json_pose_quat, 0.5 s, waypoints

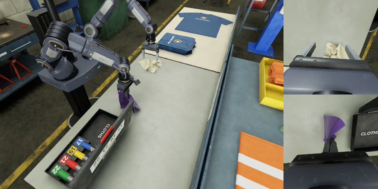R 531 -105 136, 1 0 -100, -4 -100 0, 3. L 506 288 162, 5 -12 -99, -100 -1 -5, 101. Base. Camera 926 -667 855, -32 61 -73, 89 45 -1
{"right": {"position": [0.531, -0.105, 0.136], "rotation": [0.001, -1.000, 0.018, -0.007], "gripper": 0.003}, "left": {"position": [0.506, 0.288, 0.162], "rotation": [0.026, 0.707, -0.705, 0.060], "gripper": 0.101}, "base": [0.000, 0.000, 0.000]}

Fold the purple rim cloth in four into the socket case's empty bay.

{"right": {"position": [0.488, -0.136, 0.188], "rotation": [0.000, -1.000, 0.000, 0.002], "gripper": 0.000}, "left": {"position": [0.507, 0.288, 0.162], "rotation": [0.025, 0.706, -0.705, 0.060]}}
